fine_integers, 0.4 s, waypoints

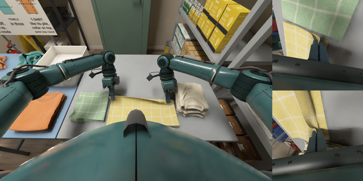R 422 -169 846, -46 -17 -87, 89 -9 -46, 2. L 440 126 846, -50 -5 -87, 87 -7 -49, 2. Base. Head 0 53. Camera 104 0 1347, 61 0 -79, 0 -100 0
42197,-16949,84623,-20630,-19702,6849,191,44048,12639,84590,-20094,-19010,5877,190,0,0,0,3,9187

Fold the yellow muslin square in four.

39698,-16878,86931,-20650,-19680,6310,0,41721,12785,86864,-20135,-19108,5622,0,2,0,0,-5,9184
